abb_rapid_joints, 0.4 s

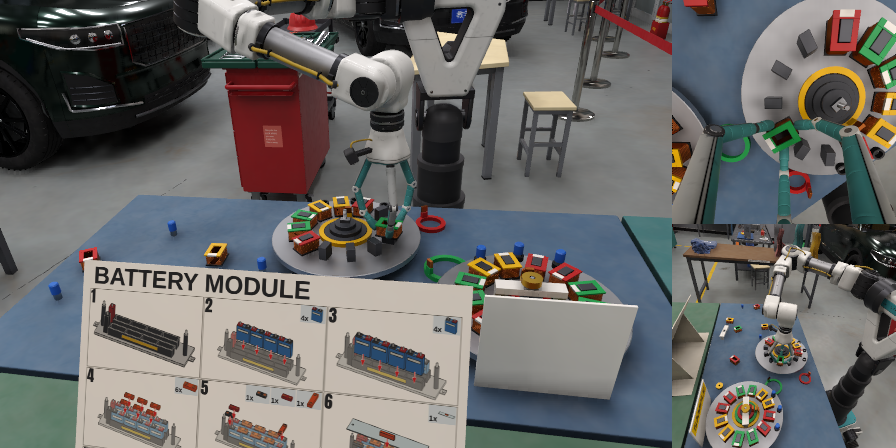R joints 99 52 -115 117 -95 71 59, 401 -172 64, 0 0 -100, -99 -11 -1, 35, tips 0 -23 199, 20 12 199, -22 13 199. Torso joints 382. Base. Camera 1280 -233 573, -87 -4 -49, -2 100 -4
MoveAbsJ [99.3,52.0,-114.7,117.4,-94.6,71.3,58.8], vmax, fine, tool0;
g_MoveTo 35.2;
Set_thumb [0.0,-23.5,199.1];
Set_index [20.2,12.1,199.0];
Set_middle [-21.5,12.7,199.3];
Set_torso [381.5];
Set_base [0.0,0.0,0.0];

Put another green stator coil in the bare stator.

MoveAbsJ [97.4,51.6,-115.2,116.6,-96.5,69.8,59.1], vmax, fine, tool0;
g_MoveTo 40.2;
Set_thumb [0.0,-26.7,198.9];
Set_index [22.8,13.4,198.9];
Set_middle [-24.2,14.4,199.4];
Set_base [0.0,-0.1,0.0];
